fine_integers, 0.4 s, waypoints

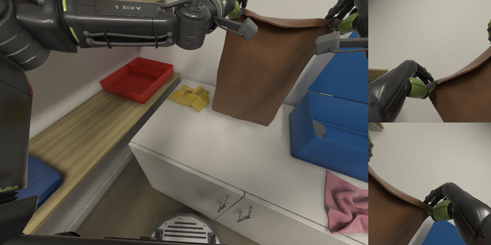R 511 -332 484, 85 -19 -49, 48 -10 87, 0, tips 15 46 122, 26 56 126, 4 57 126, -12 51 122, -28 52 110. L 592 -127 489, 73 -47 -49, -41 27 -87, 0, tips 20 -46 121, 20 -63 127, 4 -54 124, -12 -52 121, -28 -54 109. Base. Head 3 49. Camera 100 2 573, 66 3 -75, 5 -100 0
51148,-33237,48393,17032,13747,7944,0,1515,4617,12175,2607,5623,12558,383,5743,12581,-1234,5068,12170,-2787,5226,10964,59238,-12695,48928,-11234,20758,-12010,0,1964,-4639,12134,1961,-6254,12650,414,-5394,12402,-1233,-5189,12112,-2751,-5382,10914,0,0,0,493,8503

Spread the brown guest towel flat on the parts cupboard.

51277,-33168,48345,17033,13757,7940,0,1927,7111,10708,2013,3866,11738,455,4705,12035,-1234,5059,12170,-2793,5218,10964,59299,-12522,48886,-11249,20751,-12013,0,1975,-7013,10793,1962,-3916,11735,489,-4818,12041,-1233,-5182,12113,-2744,-5378,10915,5,5,2,479,8497
